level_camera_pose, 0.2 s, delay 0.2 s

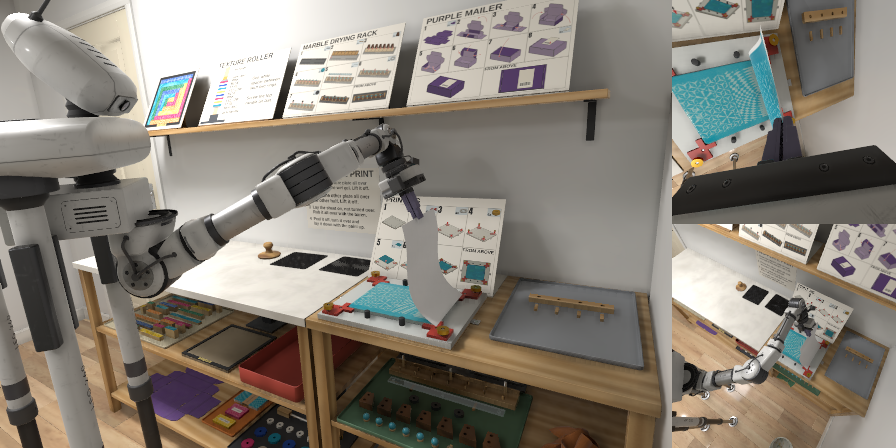R 196 247 1077, 36 90 -23, 76 -43 -49, 1. Base. Camera 1326, -2 23 97, 100 7 0
R549562519536590477576457451001 B500500500

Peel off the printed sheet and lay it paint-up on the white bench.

R557548514530593480579464449000
